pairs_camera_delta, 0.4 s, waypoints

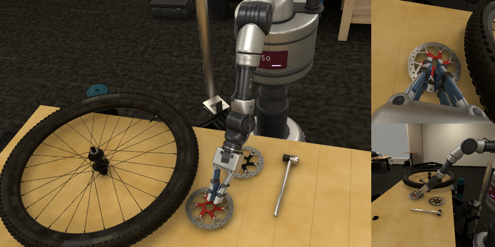R 100 240 1217, -30 95 8, -83 -30 46, 12. Camera 1080, -14 -70 -70

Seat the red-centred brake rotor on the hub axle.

position x=+24 y=-29 z=-51 rotation rx=-0.1 ry=-0.1 rz=+0.1 grip=-12
